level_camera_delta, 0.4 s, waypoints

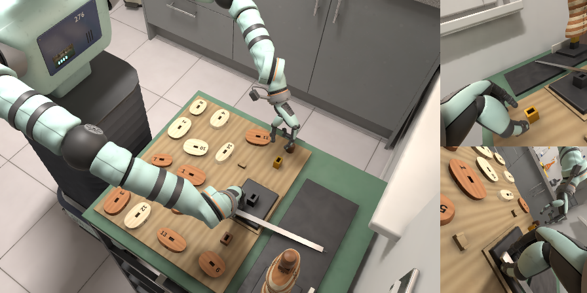R 35 938 454, 17 98 -8, 42 0 91, 12, tips 13 26 104, 18 51 105, 4 51 105. L 165 901 645, -25 89 -38, -83 0 55, 17, tips 13 -19 104, 13 -60 105, 5 -36 62. Base. Camera 983, 0 82 57, 100 1 0

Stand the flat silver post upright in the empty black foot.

R497500502500500500488t501516494i499490496m500494497 L500500500500500500501t500500500i500500500m500500500 B500500500
